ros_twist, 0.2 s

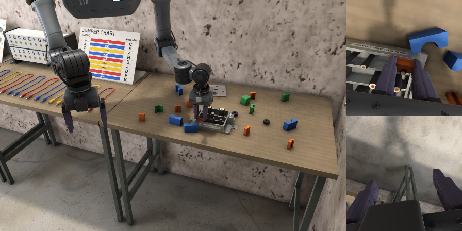R 565 -80 259, 0 0 -100, 0 -100 0, 94. L 307 362 63, 0 0 -100, -54 -84 0, 28. Base. Camera 1351 55 775, -83 14 -55, 19 98 -3

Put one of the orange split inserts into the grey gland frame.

right_twist: {linear: {x: 0.000, y: 0.000, z: 0.000}, angular: {x: 0.00, y: 0.00, z: 0.00}}
right_gripper: {position: 0.094}
left_twist: {linear: {x: 0.000, y: 0.003, z: -0.027}, angular: {x: 0.00, y: 0.00, z: 0.00}}
left_gripper: {position: 0.000}
cmd_vel: {linear: {x: 0.000, y: 0.000}, angular: {z: 0.00}}
